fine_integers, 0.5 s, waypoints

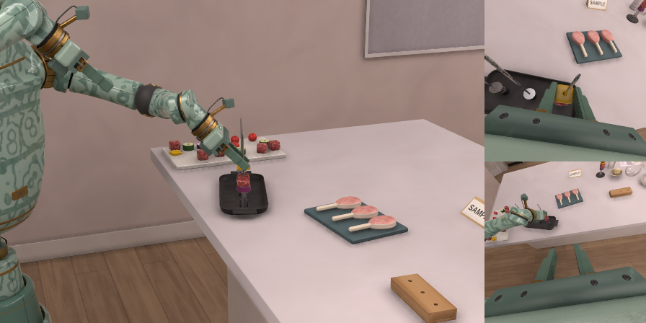R 525 -125 391, 48 52 -70, 74 -68 1, 34. L 676 240 124, 64 31 -71, 44 -90 0, 32. Base. Camera 1447 -1416 734, -40 86 -32, 91 42 -1
52493,-12512,39084,-24231,-10693,-10115,3399,67619,23996,12379,-26791,-6245,-11126,3212,0,0,0

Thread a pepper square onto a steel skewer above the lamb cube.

52435,-12508,39097,-24192,-10693,-10075,3399,67604,23983,11060,-26768,-6370,-11108,3099,-19,19,5
